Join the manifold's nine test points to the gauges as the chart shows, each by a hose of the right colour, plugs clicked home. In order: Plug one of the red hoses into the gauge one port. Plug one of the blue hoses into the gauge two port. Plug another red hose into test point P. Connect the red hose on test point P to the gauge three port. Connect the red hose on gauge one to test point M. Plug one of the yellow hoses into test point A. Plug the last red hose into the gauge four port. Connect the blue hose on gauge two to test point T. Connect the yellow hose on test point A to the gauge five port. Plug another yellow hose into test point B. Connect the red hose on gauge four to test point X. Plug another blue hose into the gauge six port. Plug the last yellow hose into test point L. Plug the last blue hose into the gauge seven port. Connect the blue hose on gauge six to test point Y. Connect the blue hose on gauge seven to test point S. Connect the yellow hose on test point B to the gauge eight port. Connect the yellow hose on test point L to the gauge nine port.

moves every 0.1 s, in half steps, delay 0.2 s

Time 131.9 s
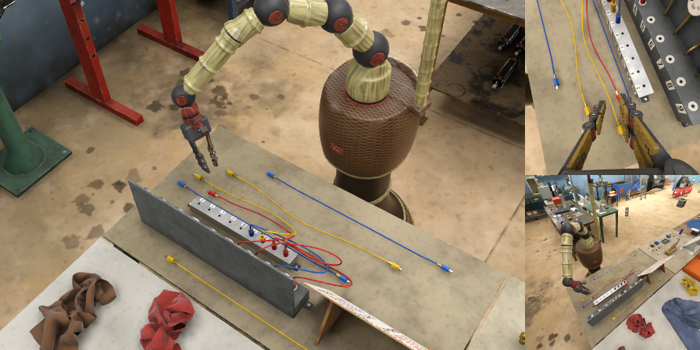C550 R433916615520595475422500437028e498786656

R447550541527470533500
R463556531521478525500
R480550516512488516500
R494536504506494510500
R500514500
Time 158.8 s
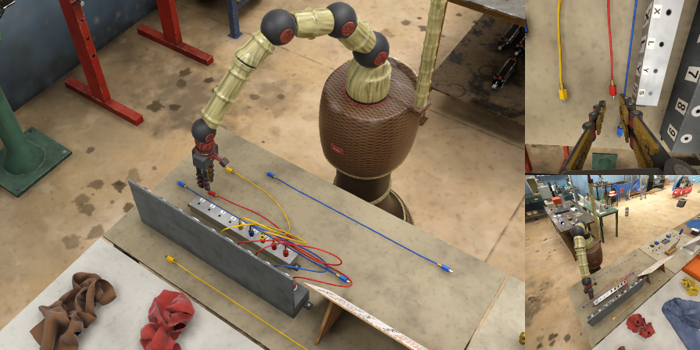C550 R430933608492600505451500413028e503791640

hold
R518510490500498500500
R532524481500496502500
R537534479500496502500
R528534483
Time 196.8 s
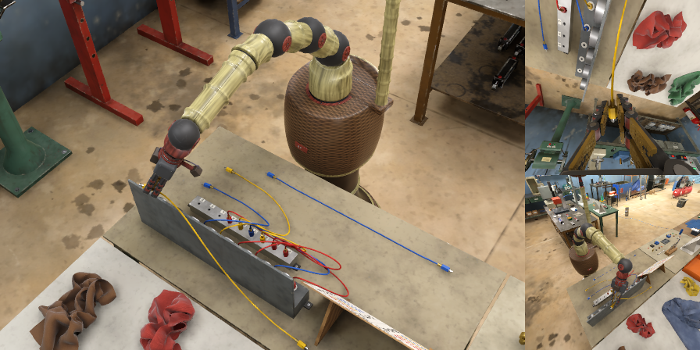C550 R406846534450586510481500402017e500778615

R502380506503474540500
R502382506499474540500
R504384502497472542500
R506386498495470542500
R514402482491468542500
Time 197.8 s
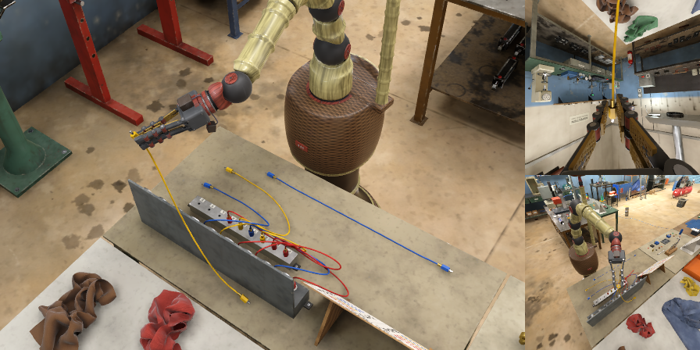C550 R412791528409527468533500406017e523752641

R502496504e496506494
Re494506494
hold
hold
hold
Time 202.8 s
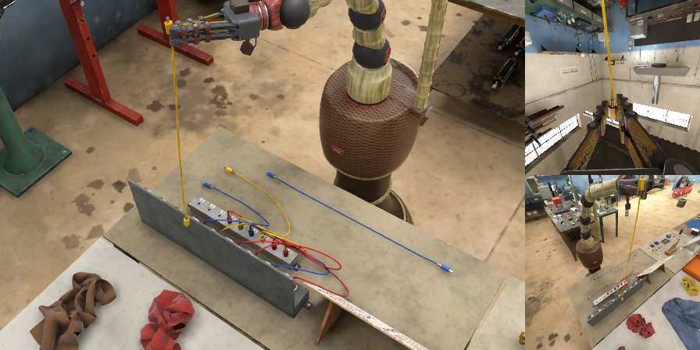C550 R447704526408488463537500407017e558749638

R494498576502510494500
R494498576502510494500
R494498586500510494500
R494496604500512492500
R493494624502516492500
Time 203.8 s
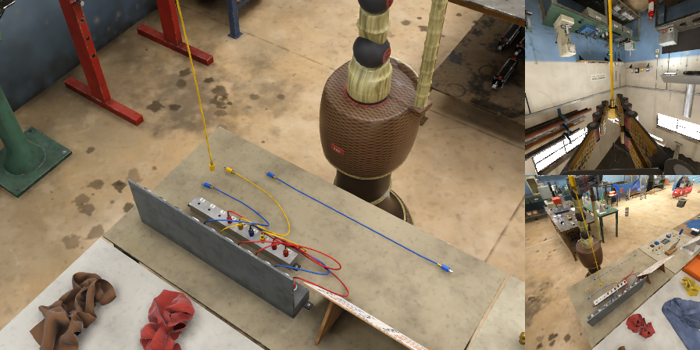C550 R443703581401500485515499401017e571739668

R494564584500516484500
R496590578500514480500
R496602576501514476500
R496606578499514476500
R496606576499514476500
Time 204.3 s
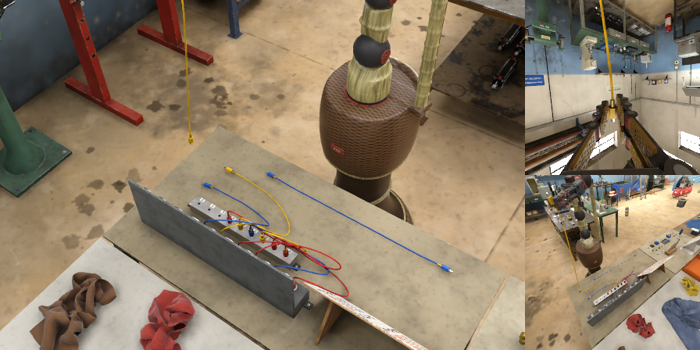C550 R441720606401514499501500400017e579738678

R498606570499514478500
R499604556499512478500
R501600536498508480500
R516596508498504482500
R539594479498504482500
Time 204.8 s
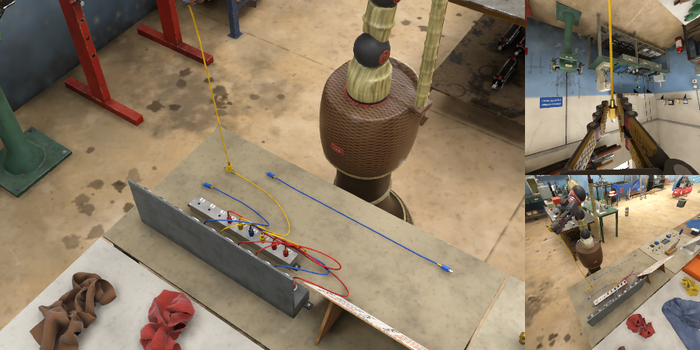C550 R440749623406534509491500400017e584738683

R563590455498506480500
R579584440497508478500
R586580434497508476500
R588580432497508476500
R586582434495508474500
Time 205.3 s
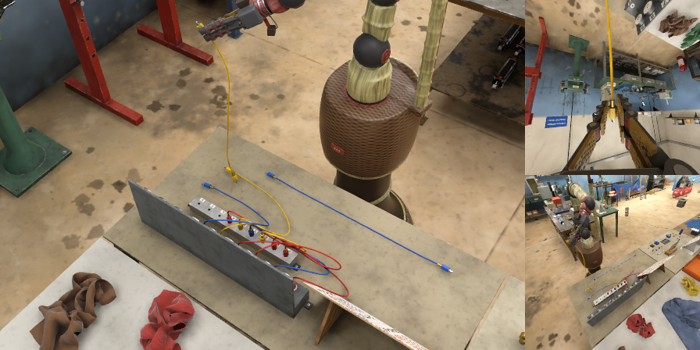C550 R454775614414550513485500401017e583739683

R581588438493508472500
R573594444493508468500
R567602450491508464500
R557606455489508462500
R549610461487510458500
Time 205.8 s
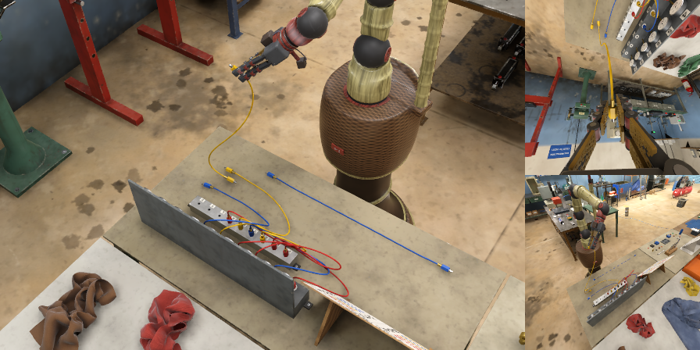C550 R476800596431570516477500403017e578740675

R539612471485512456500
R529612479483514452500
R516608484481518450500
R506602490477520449500
R496598498475524451500
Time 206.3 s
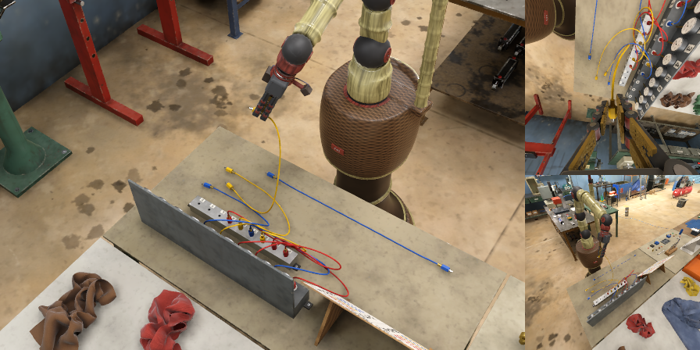C550 R488831587466593513466501406017e570742664

R486594506473526453500
R478586509469530453500
R470578515467534455500
R462572519467536459500
R457568523465538461500
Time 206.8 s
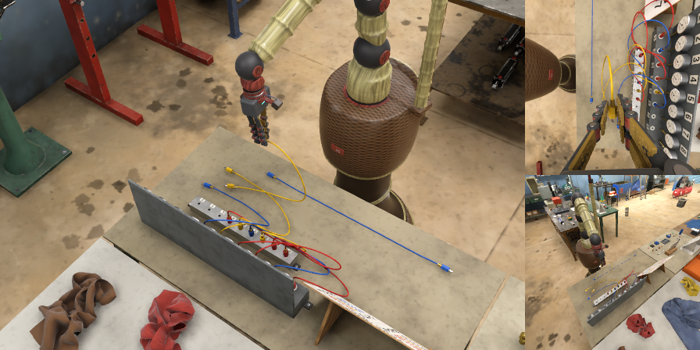C550 R485857586513599492445500417017e552748655

R455564525461540465500
R451562525459542469500
R449562525459542471500
R447564523457544475500
R446566517454546479500
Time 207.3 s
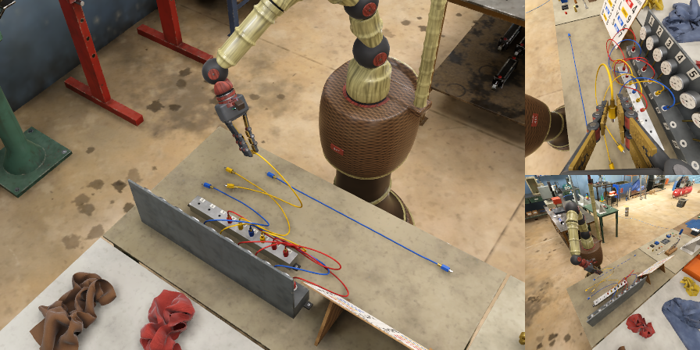C550 R473875592535580452419501442017e530758658

R444568511454546483500
R440572501454548489500
R438578489456548493500
R439584477458546495500
R439590467460544499500
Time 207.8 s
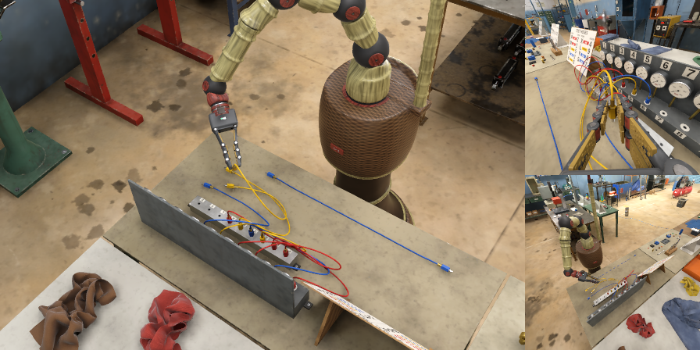C550 R457894593519545413402500479017e508777666

R447592455464538501500
R459590447472530503500
R475578451480520504500
R489558462490510504500
R497534478496504502500
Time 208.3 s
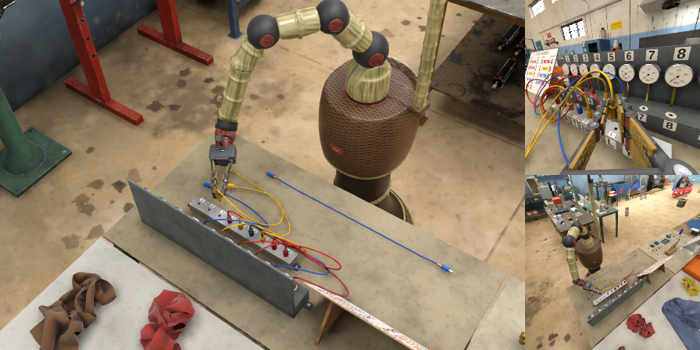C550 R443919582491514401400501509017e491810661

hold
R502500500
hold
hold
hold
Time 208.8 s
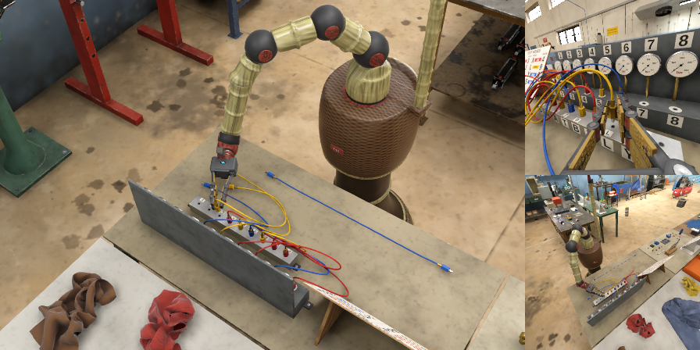C550 R442926578488511401401500512017e488821656

hold
R504494498
R504494496
hold
hold
hold
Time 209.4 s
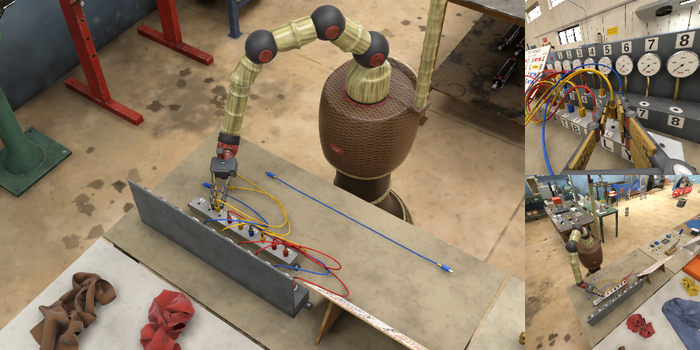C550 R442925577488511401401500512017e488821656

R506506502496502502500
R508516502494502502500
R506518502
R502512500
R504510500
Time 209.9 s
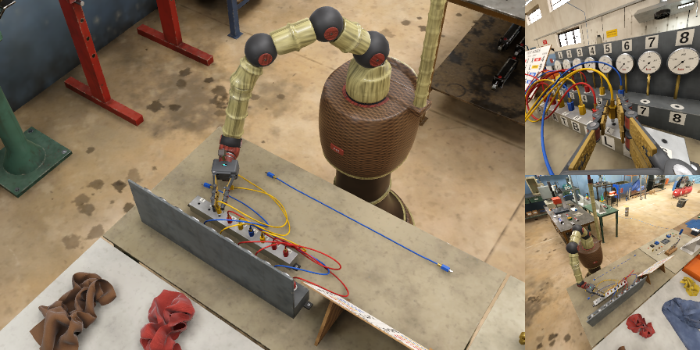C550 R442928577487508401401500513017e487824656

R506510500
R506514500
R508518500
R510520500
R510524500
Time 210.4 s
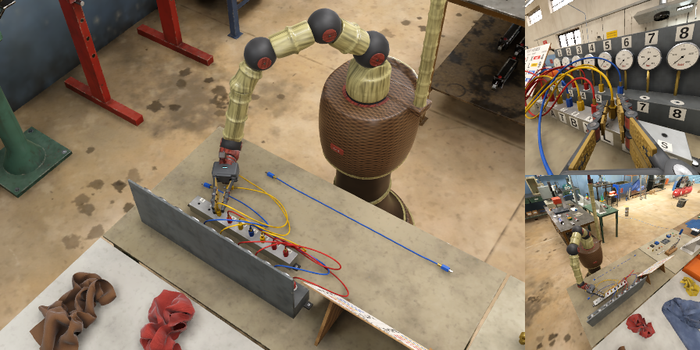C550 R442931577487507401401499513017e487828655

R510524500
R510518500
Re478504495
R508516500
R508510500
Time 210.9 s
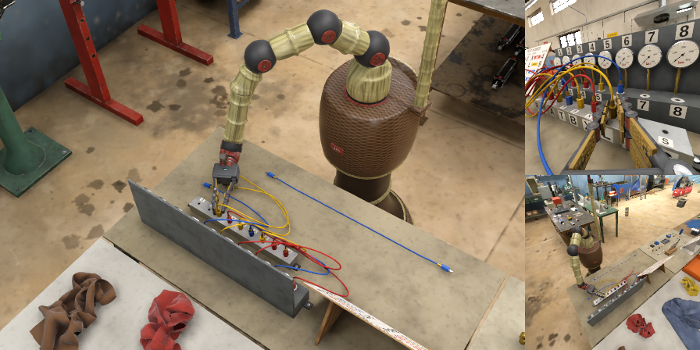C550 R442933577487506401401499513017e486831655

R506502500
R504496500
R504494500
R504492500
Re488500498
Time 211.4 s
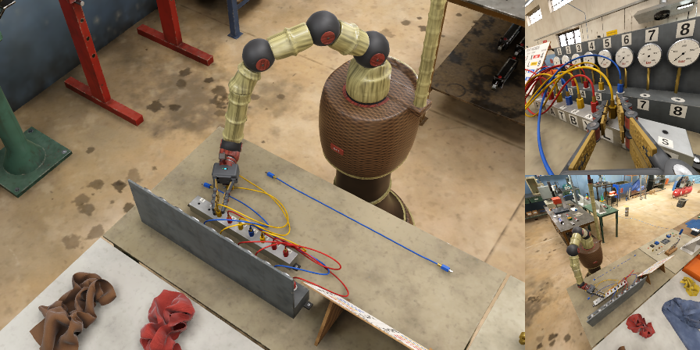C550 R442933577487508401401500513017e485829655

hold
hold
R504494500500500500500
hold
hold
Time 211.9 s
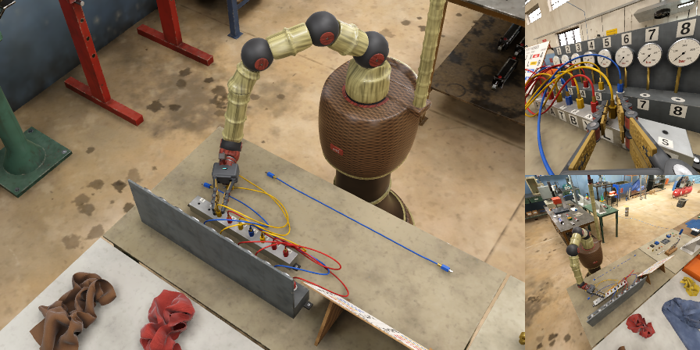C550 R442933577487509401401500513017e485828655

hold
R504496502500500500511
hold
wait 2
R502498500
hold
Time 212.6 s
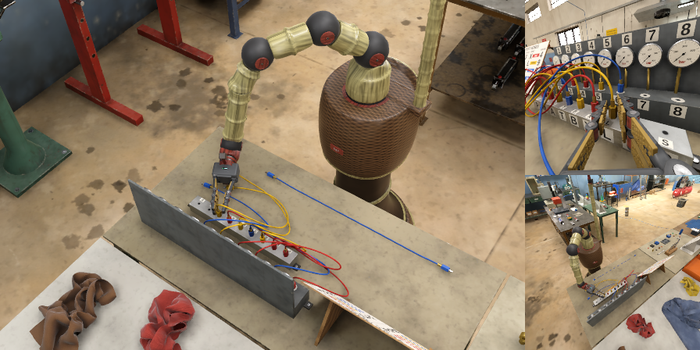C550 R442932577487509401401499513024e485827655

R502498500
R508492520498498500500
R511484544
R518472570504494500500
R526456585508488500500
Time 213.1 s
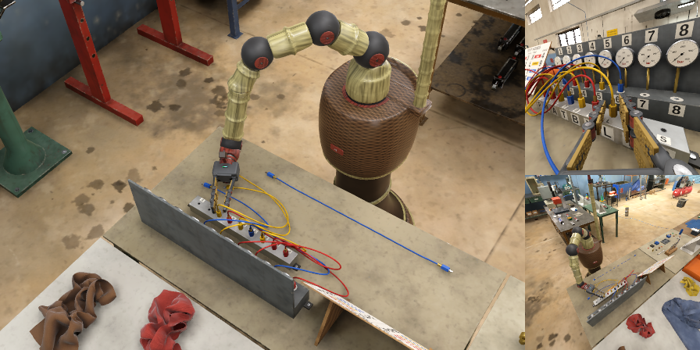C550 R443932580488508401401500512028e484828656

R542442575518478498500
R561436555530466499500
R571440526536456503500
R580454500540450505500
R582466480542448509500
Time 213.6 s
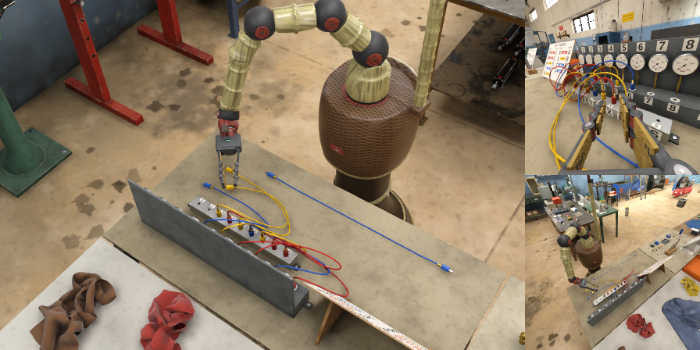C550 R453919599506525403400500494028e488809670

R583474472542448513500
R587480466540448515500
R589482462536448519500
R589484458532448521500
R589486456529448523500
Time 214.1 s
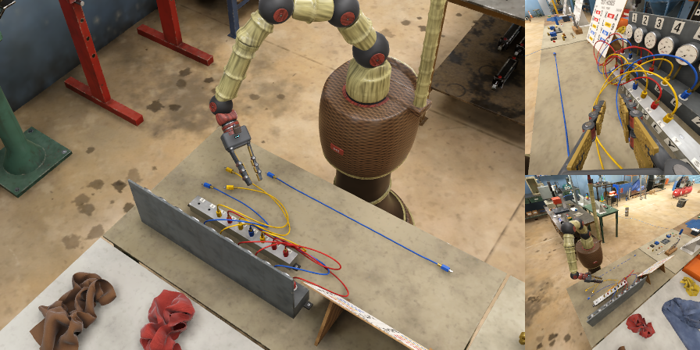C550 R476913593540560430413499450028e501785659

R591490454527446527500
R593492452523446527500
R595492454519448526500
R593492456515448528500
R595494456511448528500
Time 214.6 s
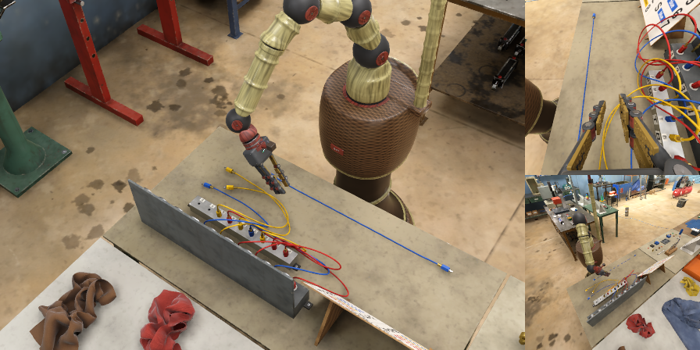C550 R501911581547583471447500415028e520773641

R595494456507446526500
R595496458503446524500
R595496460501446524500
R597498462499444522500
R597498460498444520500
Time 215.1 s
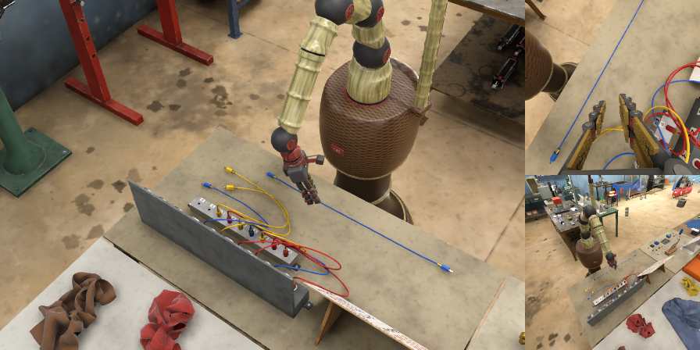C550 R527911569530595498496499400028e543766628

R595498460496444518500
R595498460494442516500
R597500460492440514500
R595500460490438512500
R595500460490438510500
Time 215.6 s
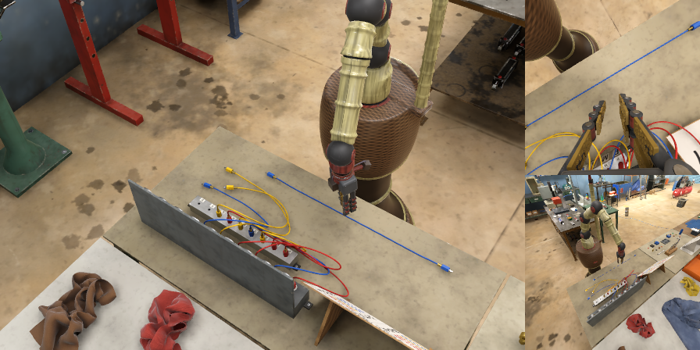C550 R554911558509599506548501413028e563764621

R595500460490438508500
R593502460490436504500
R591504460490436502500
R591506456490434502500
R591506456492434502500
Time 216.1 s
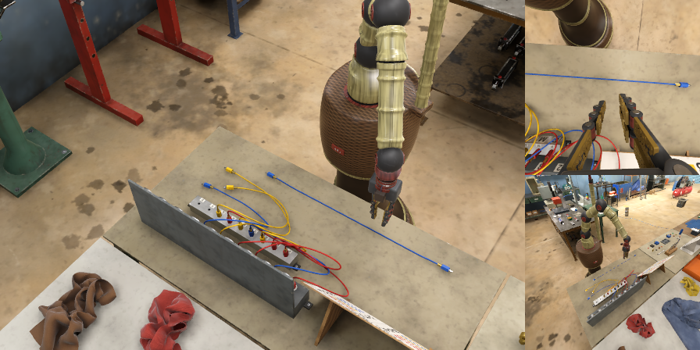C550 R580913546499600499590501456028e580765617

R589506456494434500500
R587508454494432498500
R587512452494432496500
R587514454494434496500
R585518454496434498500
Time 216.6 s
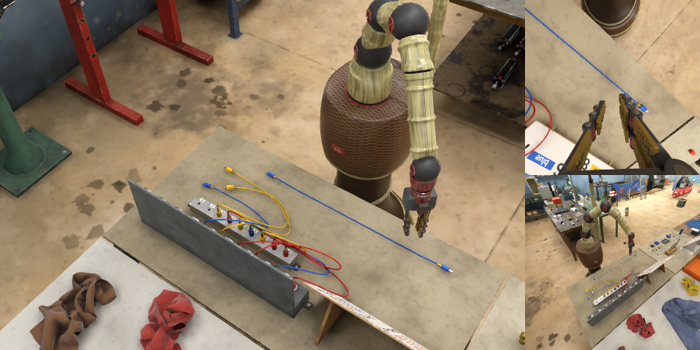C550 R606916533500600493598501518028e592770611

R583524452496434498500
R577536454498438496500
R567546460498446496500
R545552473498462498500
R524548489498478498500
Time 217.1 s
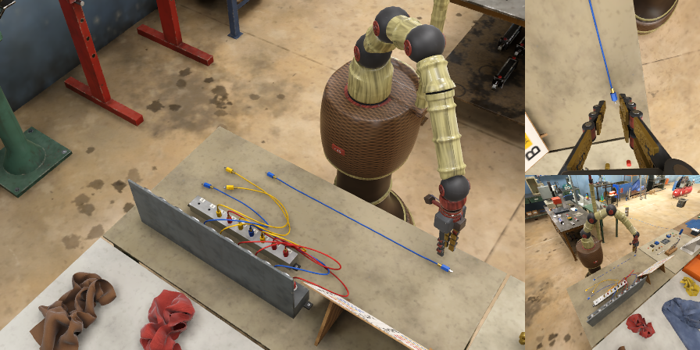C550 R629924520506600493570501571028e603782601

R508528498
hold
hold
R498498502
R498500502
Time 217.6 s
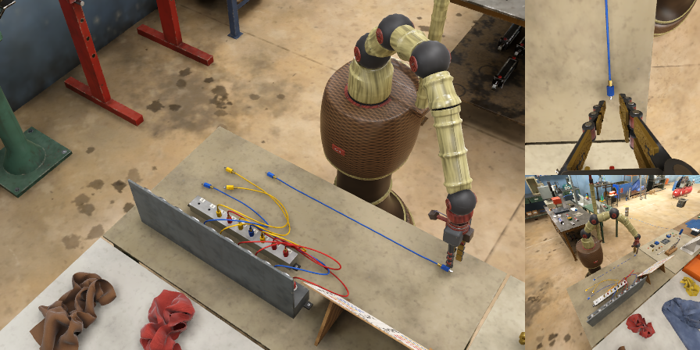C550 R634932517508599494559500581028e607791595

R488510508
R474522517
R467532521
R472534517
R484532514
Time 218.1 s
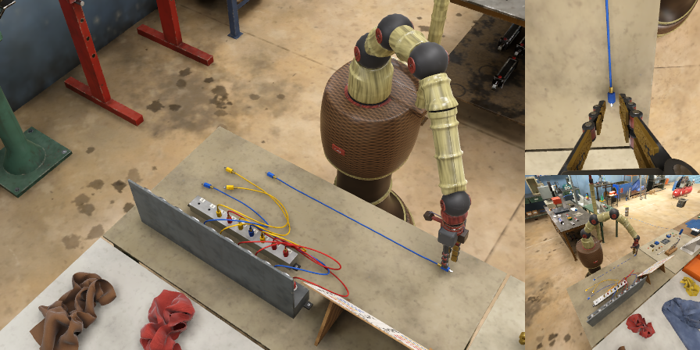C550 R630937519508599494559500580028e606792595

R494528508
R500518502500500500500
R500512502
R500504502
hold
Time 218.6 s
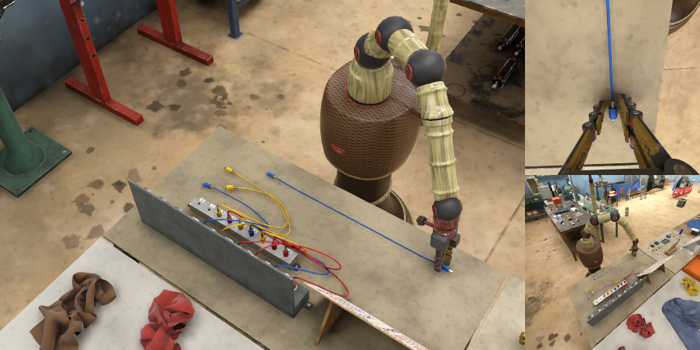C550 R627945521508599494559500581028e604796592

hold
R500502502500500500472
hold
hold
hold
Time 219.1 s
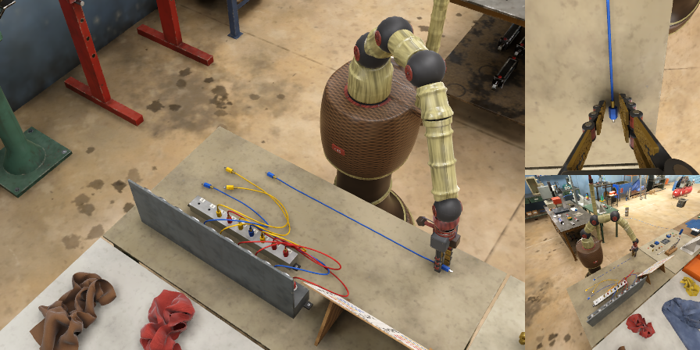C550 R627945521508600495559499580028e604797592

hold
hold
hold
R498500504498500500500
hold
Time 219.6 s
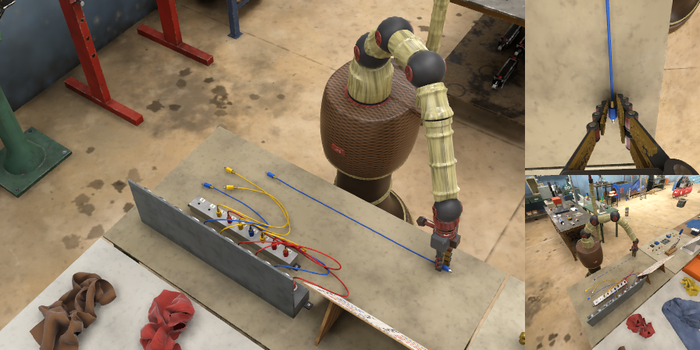C550 R627945521509599495559499580017e604797592

hold
R498492504
R494468506498504500500
R482440510498514500500
R461418521500530500500
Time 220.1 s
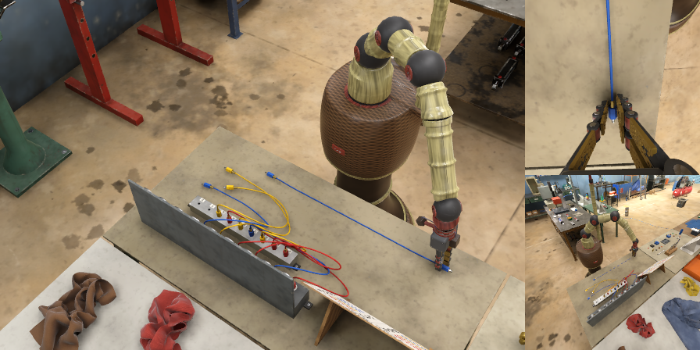C550 R627944521509599494560500580017e604797592

R441418533502544500500
R425430540504556502500
R415446544504564502500
R409460546504568502500
R407468548506570502500
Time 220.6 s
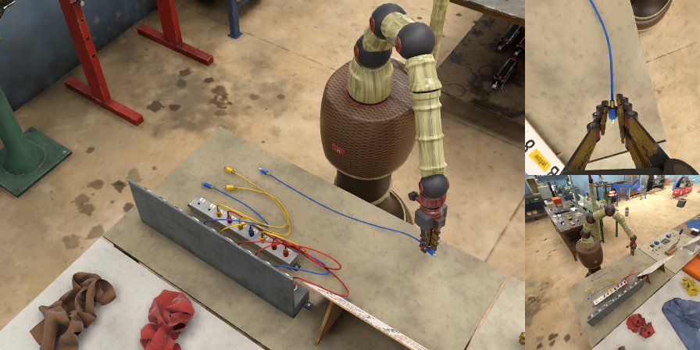C550 R612926528506599491585500552017e597780602

R405472550508570502500
R403476550508568502500
R403480552508566500500
R401482554508564500500
R399484554508564500500
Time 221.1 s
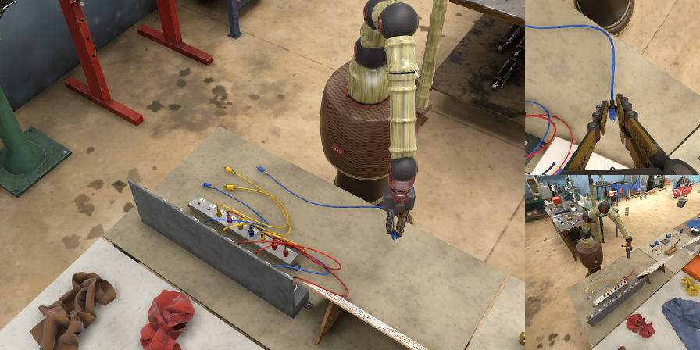C550 R586918540500600494599499490017e585770612

R397486554510562498500
R397488556510560496500
R397488556510560494500
R395490558510558492500
R393490558510556492500
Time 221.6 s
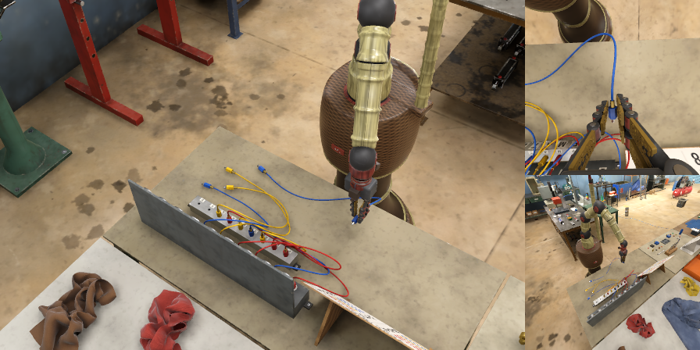C550 R558915554503600501577499437017e571766618

R393490556508554490500
R395490554508554488500
R393492554508552486500
R393492554506550486500
R393494552504552484500
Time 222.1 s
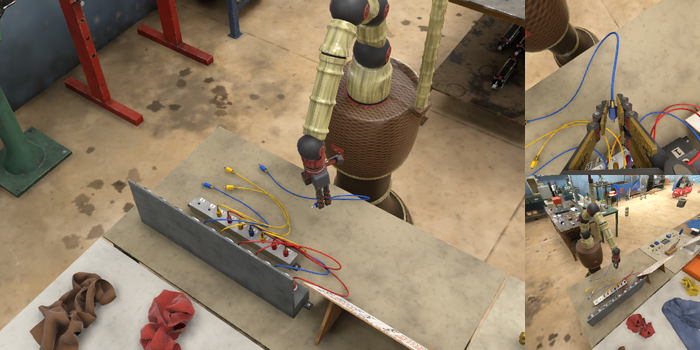C550 R529913568516599505535499406017e553765624

R395494550502552482500
R393494548500550480500
R393494546498550480500
R395494544497550478500
R395494540493550476500
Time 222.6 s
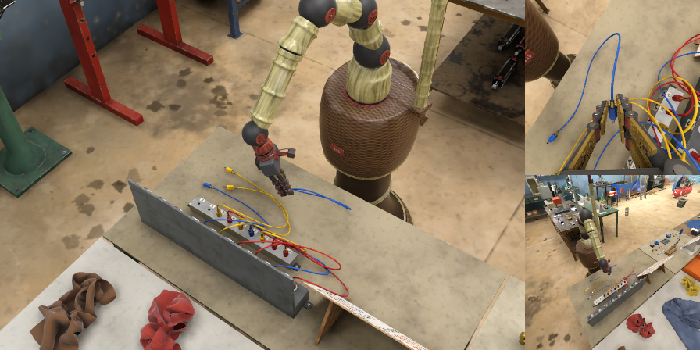C550 R499911580534594495487500401017e531770632

R393494536489550476500
R395496530485552476500
R397498526481552476500
R400496520479552475500
R404498514475554475500
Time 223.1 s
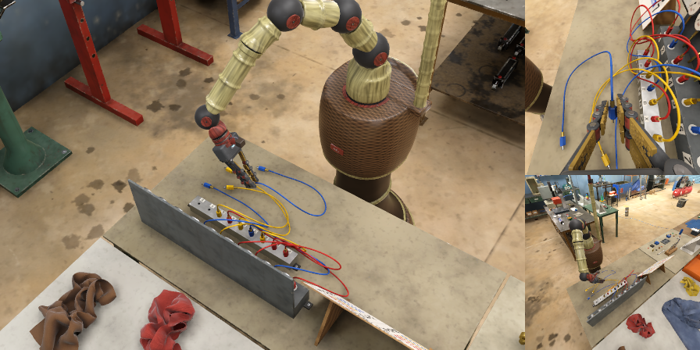C550 R470911589547582467442500418017e508781644

R408500506471554477500
R410500500464554479500
R412502492462554483500
R416506482460554487500
R423508468458554489500
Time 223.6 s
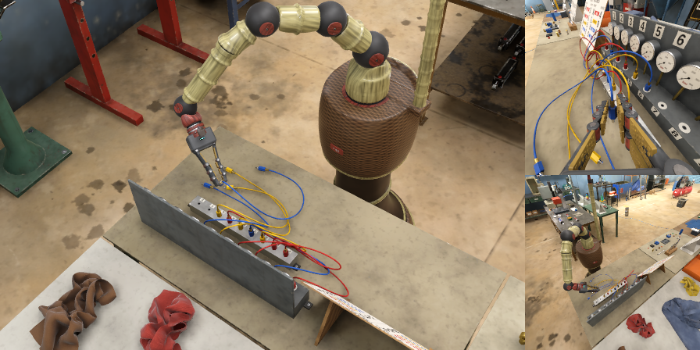C550 R442911591537557426411501455017e491796658

R429514450456554493500
R438520435460550497500
R454530421466542501500
R468534417474534501500
R486532430484522502500
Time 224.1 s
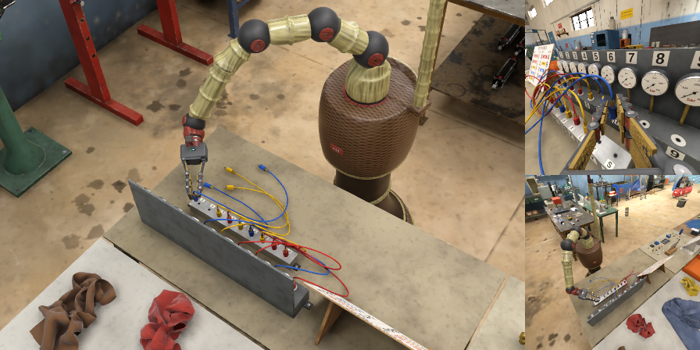C550 R421915579501521402400501499017e483814661

R497524452492510502500
R505510478
hold
hold
hold
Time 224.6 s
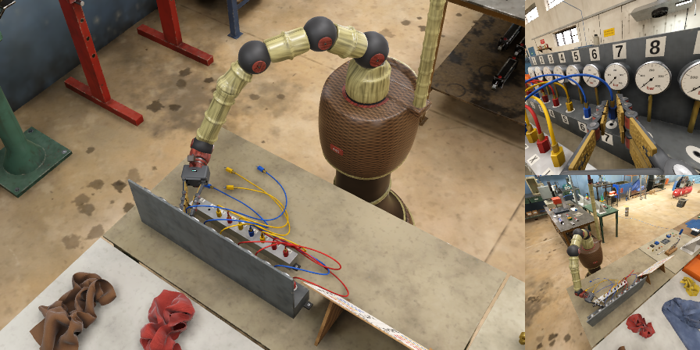C550 R417922566487510401401501513017e482828652

hold
hold
R504496498
hold
hold
R506500498
